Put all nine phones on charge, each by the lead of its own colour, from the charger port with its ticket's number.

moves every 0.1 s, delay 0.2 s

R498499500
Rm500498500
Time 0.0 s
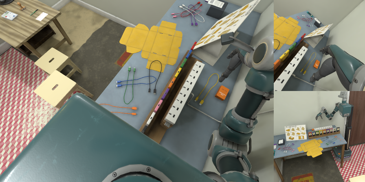C567 R588601319500600500553500585096t515488623i521606624m504606625r487607622l472604602e578618249 E532567

Ri498500500m500481499r500489501l500498501
Ri496500500m500456485r500458494l502476507
R499500499i495500500m502446462r502437467l506446496
Rm502460457r503451448l507440468
Ri498500500m502483470l505463455
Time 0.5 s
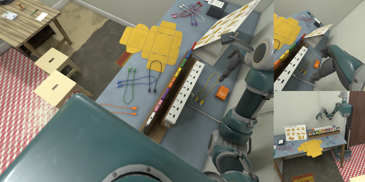C567 R588601319500600500553500585080t515488623i517606624m504560608r488561612l474575609e578618249 E532567

Rl501490466
Rm500499494l500500486
Rm500500495r500500495
Rl501500499
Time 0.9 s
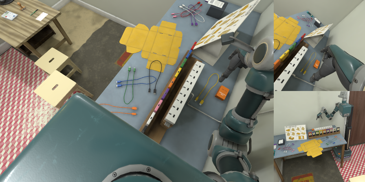C567 R588601319500600500553500585071t515488623i515605624m506543578r490540571l478538563e578618249 E532567

Rr500500498
Rr500500499
Rl500500499
hold
Rl500500498
hold
Rl500501499
hold
E509498
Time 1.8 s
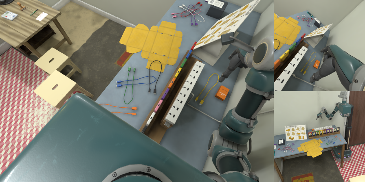C567 R588601319500600500553500585072t515488623i515606624m506543574r490540566l479539560e578618249 E532567

E533494
E567488
E601483
E626478
E638476
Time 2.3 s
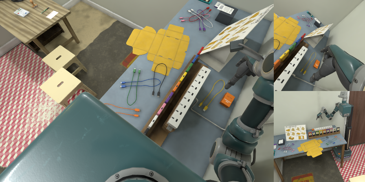C566 R599601304500600500566500575072t515488623i515606624m506543574r490540566l479539560e579618236 E541566

E634476
E615480
E582486
hold
